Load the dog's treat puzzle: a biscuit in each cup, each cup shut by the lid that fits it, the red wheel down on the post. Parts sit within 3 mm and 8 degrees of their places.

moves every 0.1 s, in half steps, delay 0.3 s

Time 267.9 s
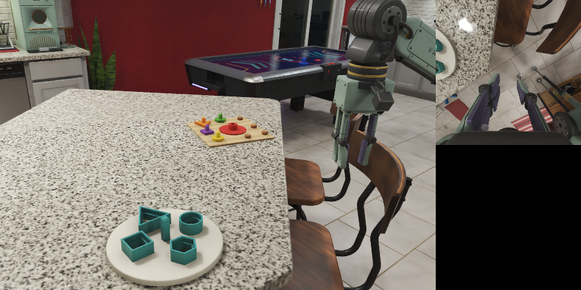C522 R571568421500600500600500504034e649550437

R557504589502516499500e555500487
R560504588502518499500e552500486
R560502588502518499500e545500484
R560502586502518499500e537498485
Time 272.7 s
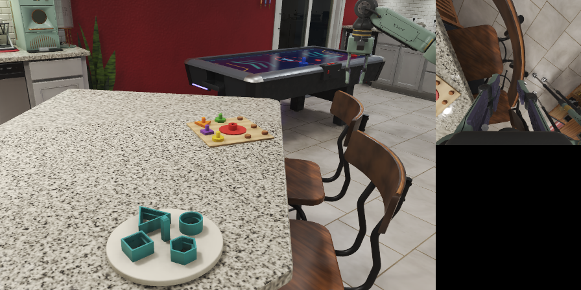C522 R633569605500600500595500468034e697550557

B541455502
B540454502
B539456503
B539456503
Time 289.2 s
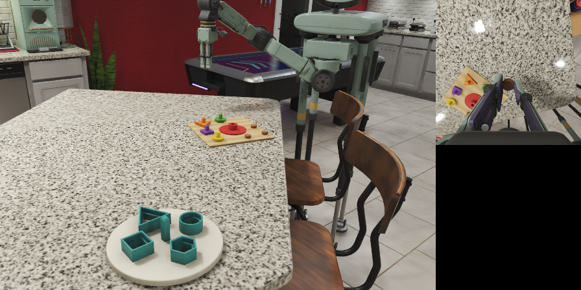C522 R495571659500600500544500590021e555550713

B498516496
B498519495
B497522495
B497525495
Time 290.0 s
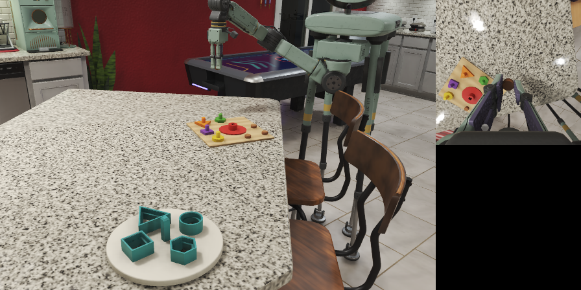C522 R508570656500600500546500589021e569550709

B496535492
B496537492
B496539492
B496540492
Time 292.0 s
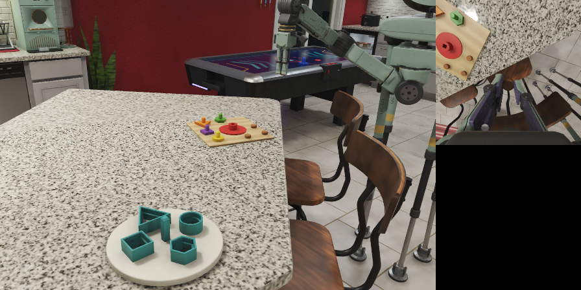C522 R576570634500600500558500581021e644550678

B496539492
B496537492
B496535492
B497533493
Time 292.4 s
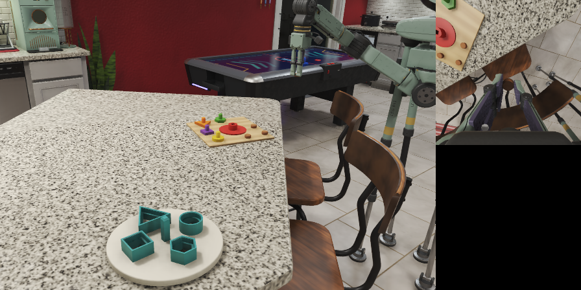C522 R587570629500600500560500580021e654550673

B497532493
B497530494
B497527494
B497525495
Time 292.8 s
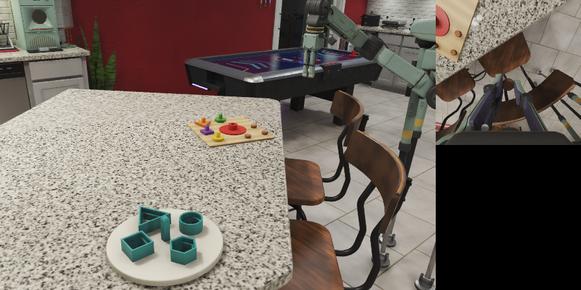C522 R598570625500600500562501579021e667550666

B498522495
B498520496
B498517496
B498514497
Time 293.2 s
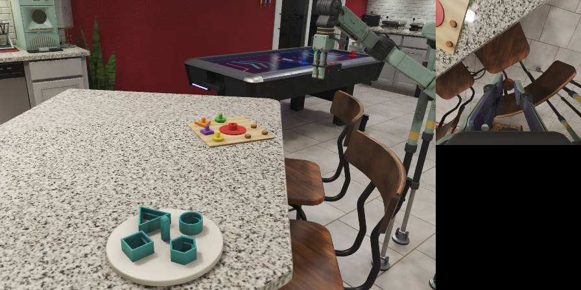C522 R607570621500600500563500578021e676550661

B499512497
B499509498
B499506499
hold
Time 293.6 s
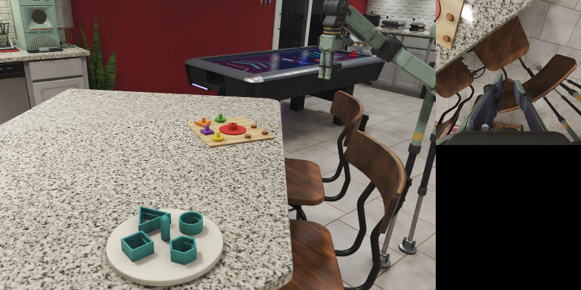C522 R612570618500600500564500577021e683550657

hold
hold
hold
hold
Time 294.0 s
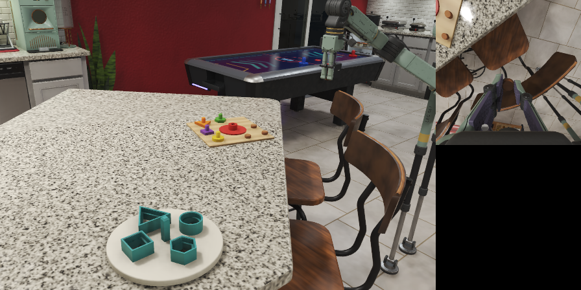C522 R613570618500600500564500577021e684550656

hold
B502502499
B505504498
B508507497
B511509497
B514510496
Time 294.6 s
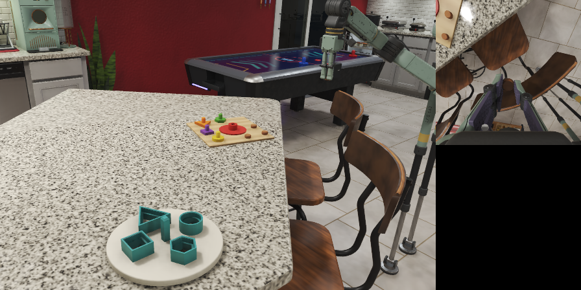C522 R613570618500600500564501577021e684550656

B516512495
B518515494
B521517493
B524519492
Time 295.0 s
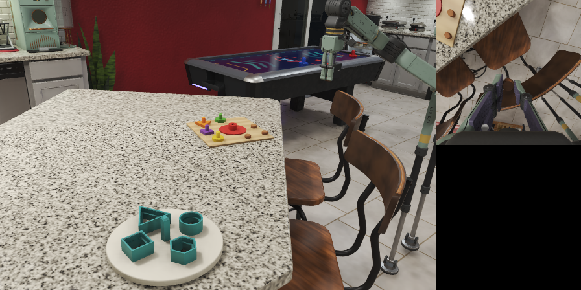C522 R612570613500600500565501576021e683550650

B526520492
B528522491
B531524490
B533526489
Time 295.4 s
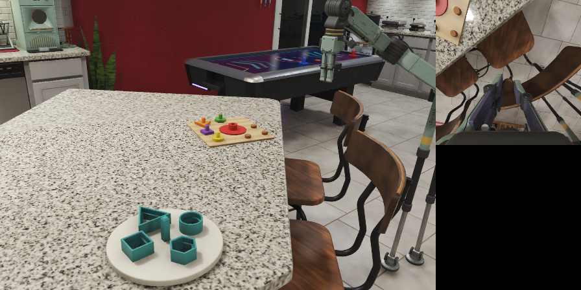C522 R610570606500600500567501575021e682550642

B535527489
B538530488
B540531487
B541532487
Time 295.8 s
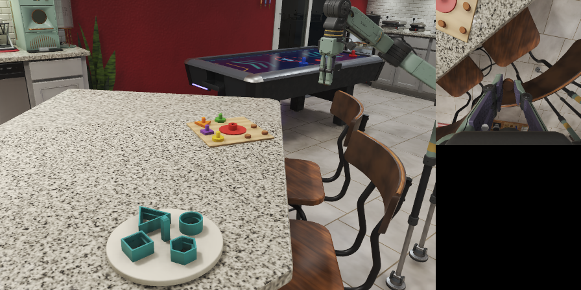C522 R605570593500600500569501572021e678550625

B544534486
B545535485
B548537484
B549538484
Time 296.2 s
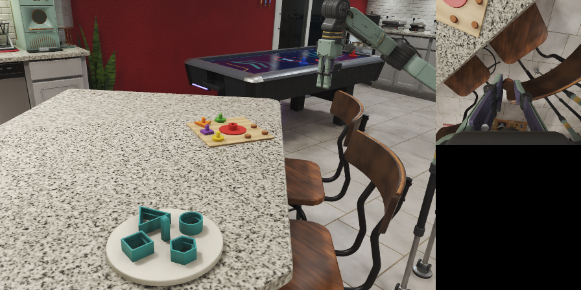C522 R599570579500600500572501570021e673550608

B551539484
B551540484
B553541483
B554541483
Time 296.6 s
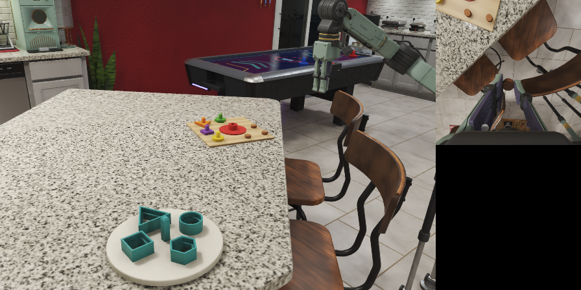C522 R593570565500600500575501567021e669550593

B556543482
B556543482
B557544482
B557544482
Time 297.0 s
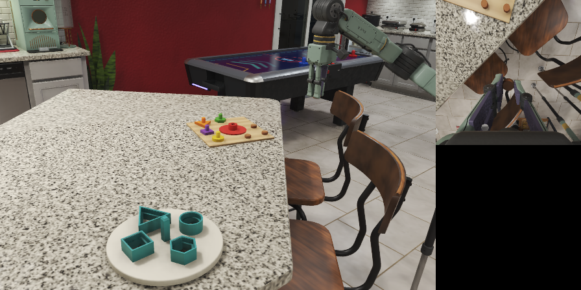C522 R584570546500600500578501563021e661550570

B558545481
B559546481
B559546481
B560546480
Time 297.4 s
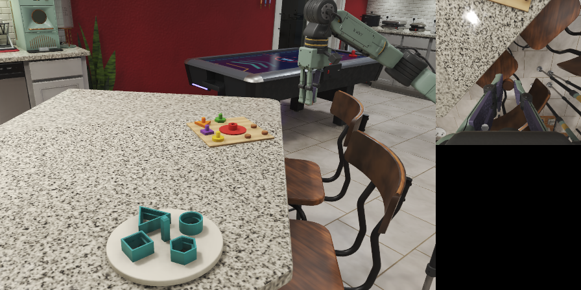C522 R573570527500600500581501558021e651550547

B559545481
B558545481
B560546481
B560546481
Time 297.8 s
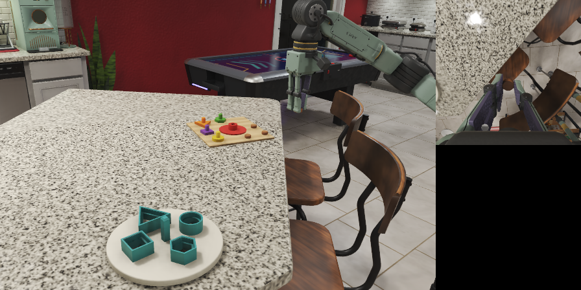C522 R559570506500600500585500553021e637550518

B557544482
B557544481
B557543482
B556543482
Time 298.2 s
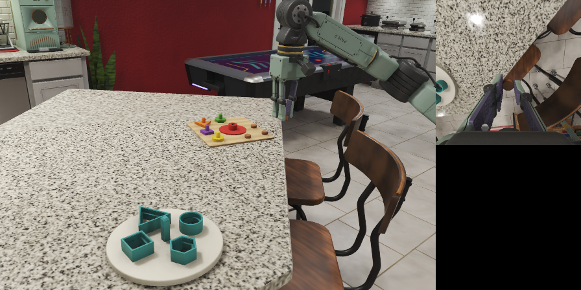C522 R547570490500600500587500549021e628550501

B555543482
B554542483
B553541483
B552540483
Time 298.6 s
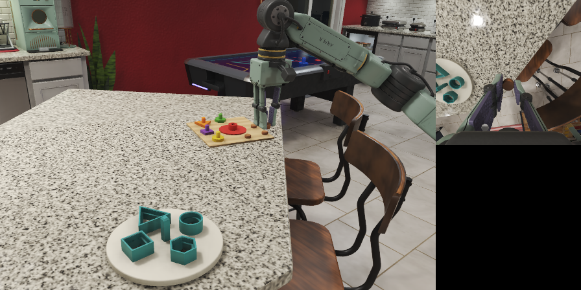C522 R534570473500600500590500544021e614550480

B551539483
B549538485
B546536485
B545535486
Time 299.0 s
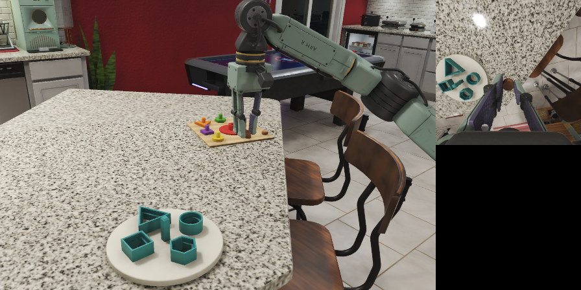C522 R518570457500600500592500538021e597550456

B543533486
B541532487
B540531487
B538530488
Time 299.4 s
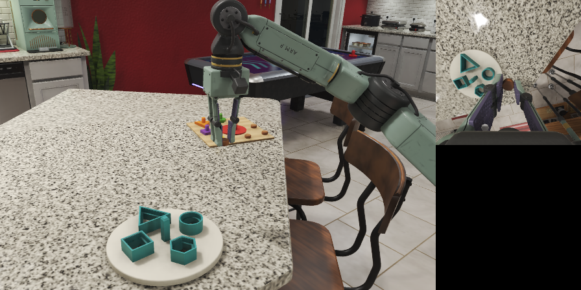C522 R506570444500600500594500534021e585550440

B535528488
B532525489
B530524490
B528522491
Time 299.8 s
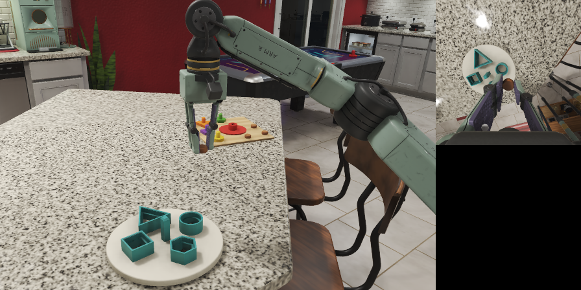C522 R494570434500600500595500530021e574550428

B526520492
B523518493
B521516493
B518514494
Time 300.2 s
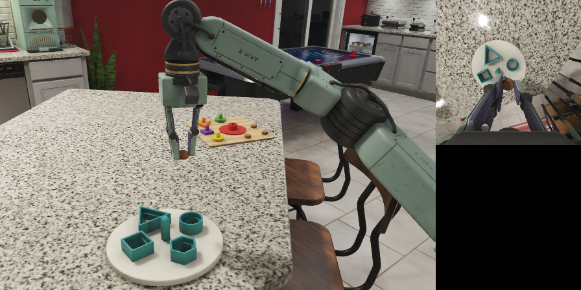C522 R486570427500600500596500528021e565550418

B515512495
B513511496
B511509497
B508506498
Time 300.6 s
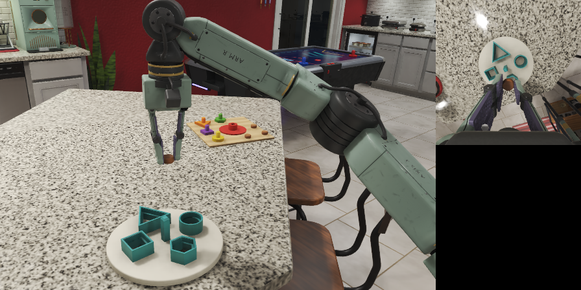C522 R480570422500600500597500526021e561550414

B505504498
hold
hold
hold
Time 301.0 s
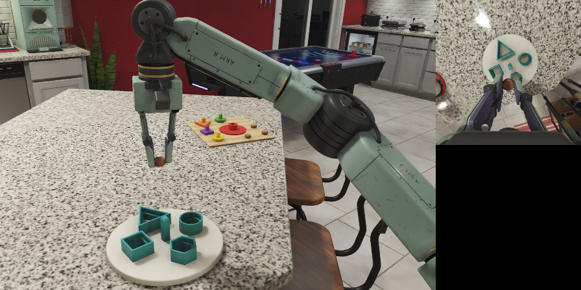C522 R477570420500600500597500525021e557550410

hold
hold
R495518509
R488538520
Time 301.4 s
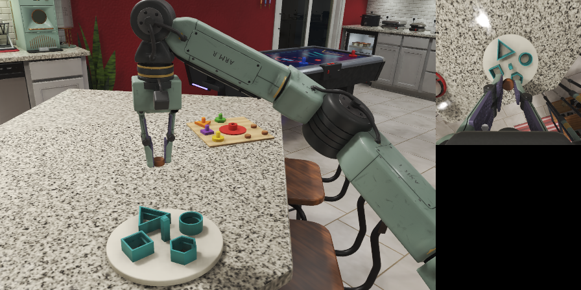C522 R477570420500600500597500525021e557550410

R480564531
R474582538
R473592541
R476588537502500499500
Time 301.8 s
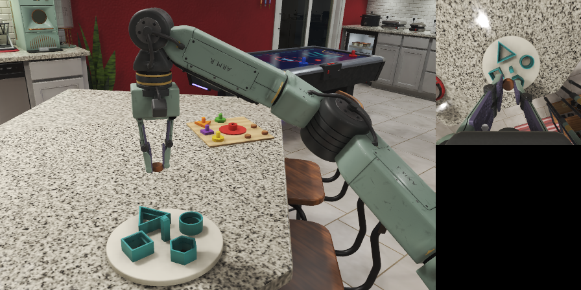C522 R474578423500600500597500525021e556554411

R481572527
R489550515
R496524506
R499506503
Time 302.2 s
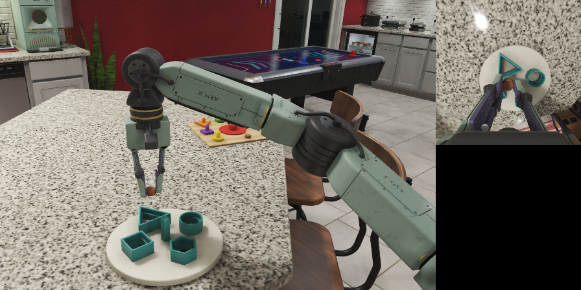C522 R469596431501600500597499525021e553563414

hold
hold
R500510504
R498520507
R498526507
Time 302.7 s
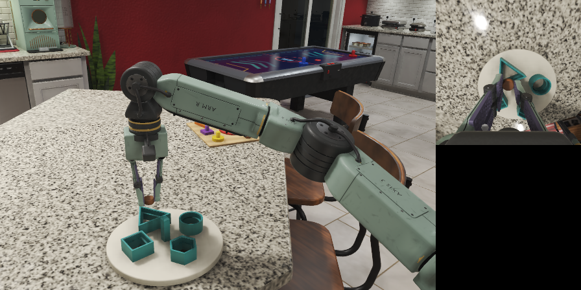C522 R468599432500600500597500525021e553565415

R499526503
R500522500
R500518500
R501518502
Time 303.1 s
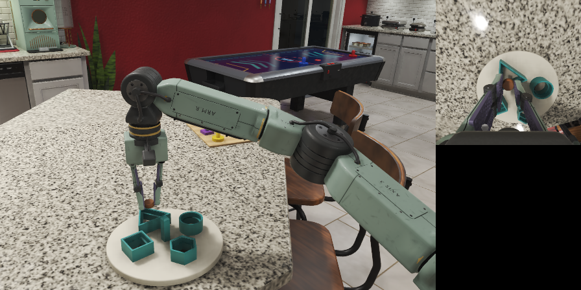C522 R468604433500600500597500525021e554567416

R500516500
R500510500
hold
R500500500
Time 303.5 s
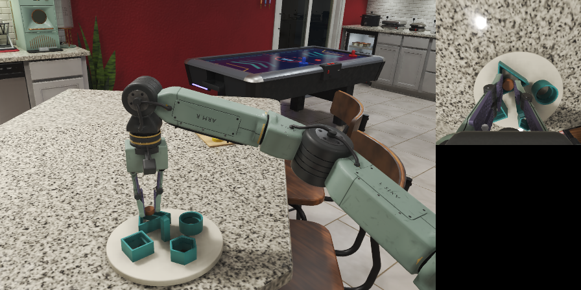C522 R468608433500600500597500525021e554569417

hold
R500500500498500501507
hold
hold
hold
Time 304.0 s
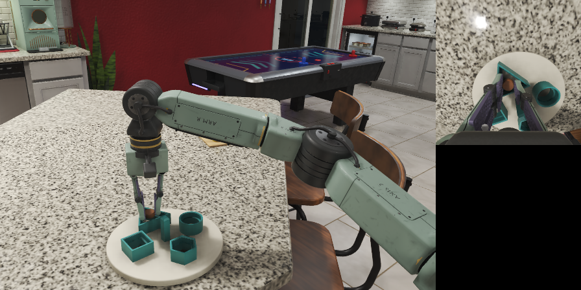C522 R468609433500600500597500525021e555569418

hold
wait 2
R500482500
R500462500
R499438498
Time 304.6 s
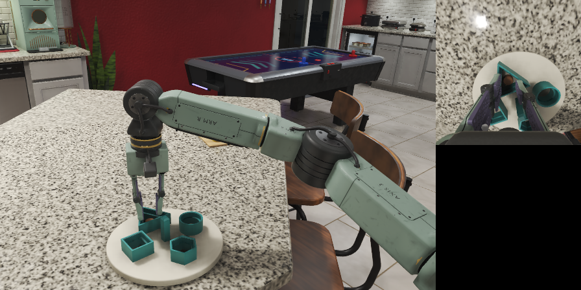C522 R468609433500600500597500525028e555569418

R499422498502498499506
R500410500502496499500
R501404497500496500500
R506404487
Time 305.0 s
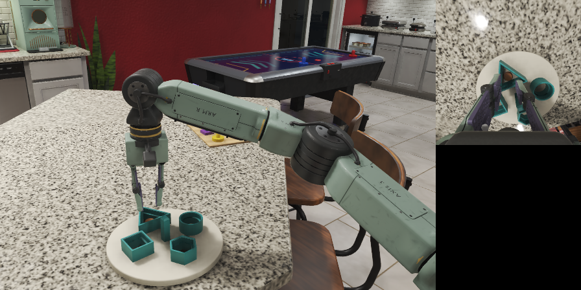C522 R468601433500600499597500525028e553566415

R511412472500498500500
R518432454502496499500
R525454443
R523478450e535478512
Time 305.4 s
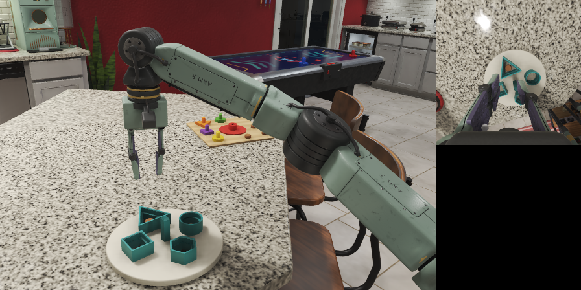C522 R469581432500600499596500527034e548556407

R517490461
R509500479
hold
R500502500
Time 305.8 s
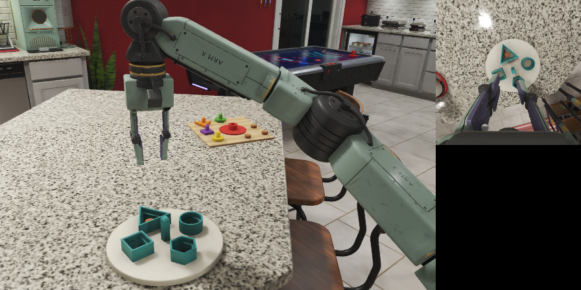C522 R474570420500600501596500529034e554549407

hold
hold
B498498501
B494494502
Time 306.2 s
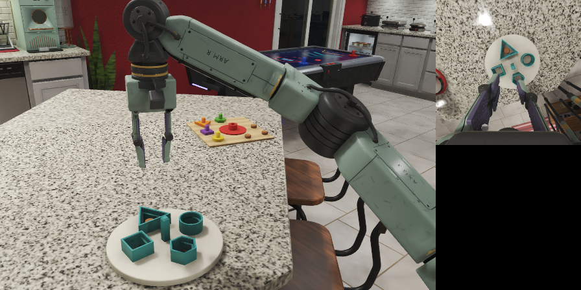C522 R474570419500600500596500529034e554549407

B489489503
B484485504
B480482505
B475478507
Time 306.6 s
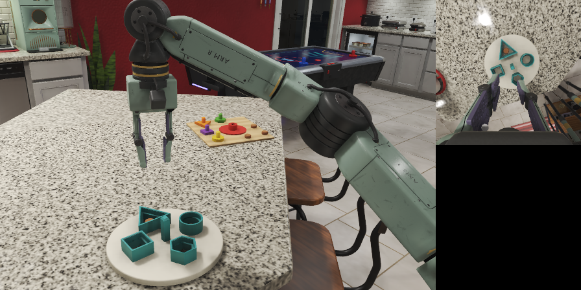C522 R476570420500600500596500529034e556549409

B472474508
B469470509
B465467510
B463465511
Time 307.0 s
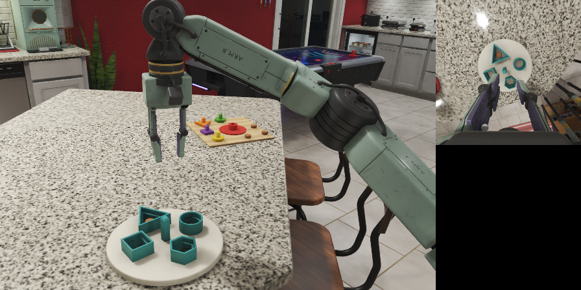C522 R483570428500600500595500531034e564549418

B461463511
B458460512
B455458512
B454457513
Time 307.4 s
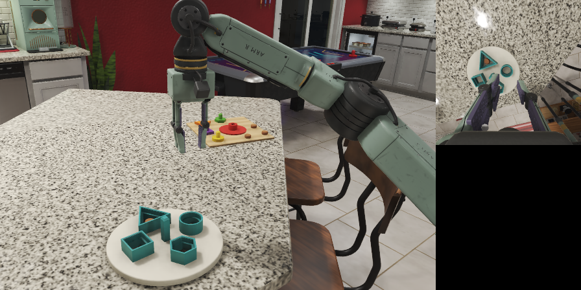C522 R493570438500600500594500534034e572549429

B454456513
B453455514
B452454514
B453455513
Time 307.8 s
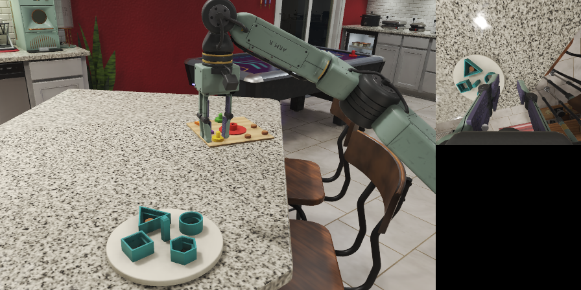C522 R506570453500600500593500537034e585549447

B454456513
B456458513
B457460512
B460462511
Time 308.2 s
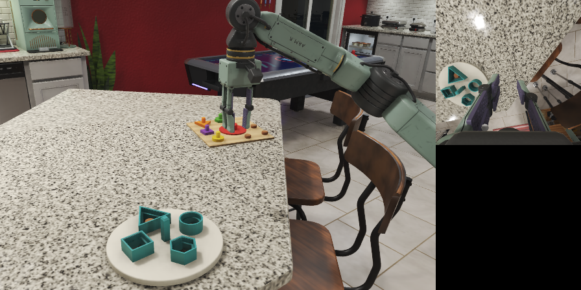C522 R520570472500600500591500541034e601549471

B462464511
B465467510
B468470509
B471472508
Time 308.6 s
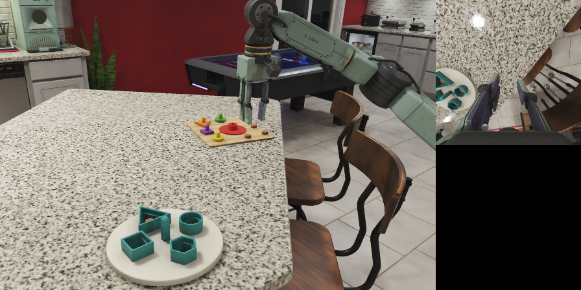C522 R530570485500600500590500544034e609549485

B474475508
B479480506
B483484505
B487489504
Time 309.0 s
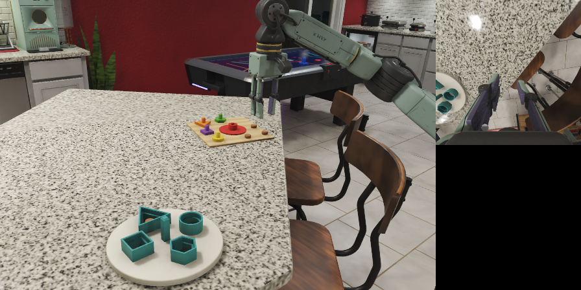C522 R538570498500600500588500547034e619549502

B492493502
B496497501
hold
hold
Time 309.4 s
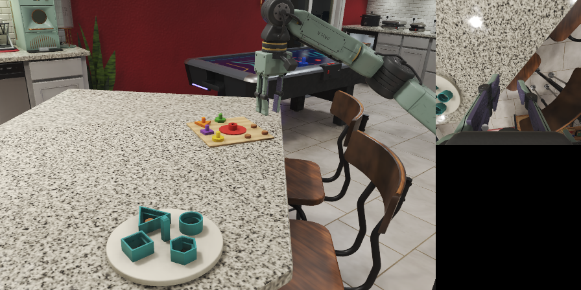C522 R541570503500600500588500548034e622549508

hold
hold
hold
B501497493
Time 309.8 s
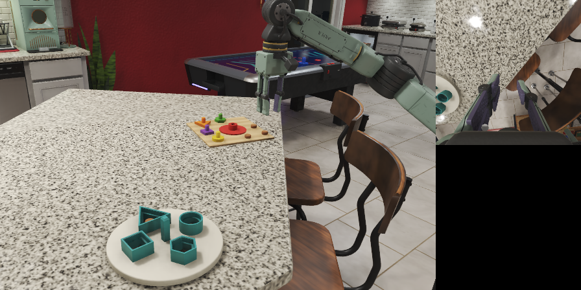C522 R541570502500600500588500548034e622549508

B504490480
B506481463
B508473449
B510468439
B511466435
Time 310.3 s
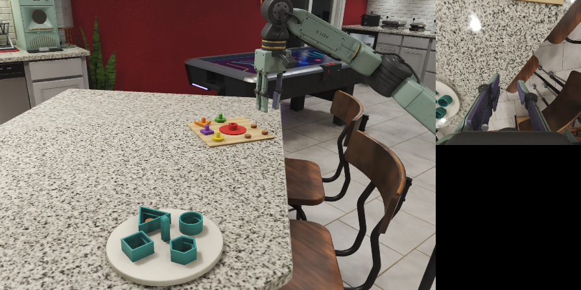C522 R541570516500600501590500543034e621549517

B510467437
B509470442
B507476452
B505483466
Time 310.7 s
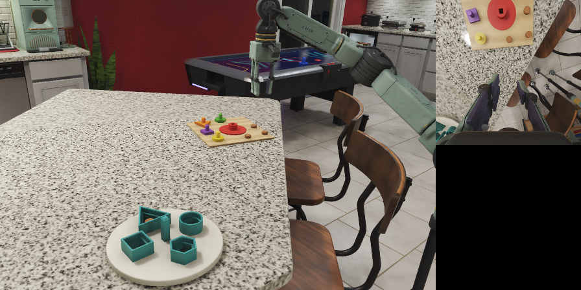C522 R543570564500600500597500525034e623549550

B503492483
hold
hold
hold
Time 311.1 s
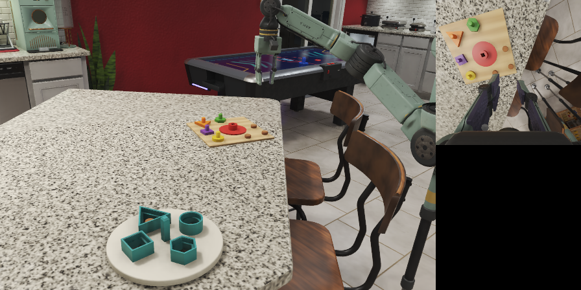C522 R549570591500600500599500514034e626549568

hold
hold
hold
R499502498
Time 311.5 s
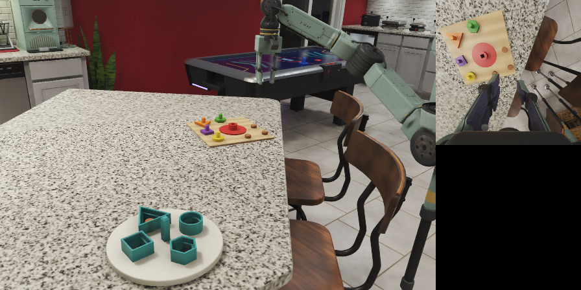C522 R549570590500600500599500514034e626549567

R493514492
R483532485
R472554477500498500500
R463572467500494500500
R459582462498492501500
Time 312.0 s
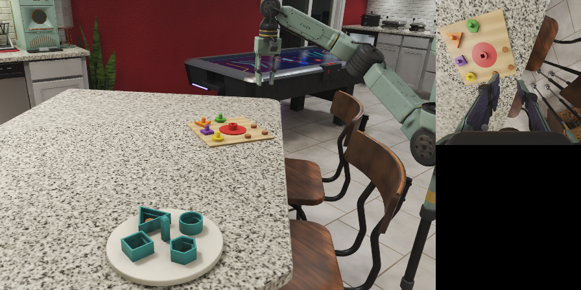C522 R547573588500600500599500514034e626550568

R459586462498492501500
R464586469500492500500
R471584475500492500500
R483564485
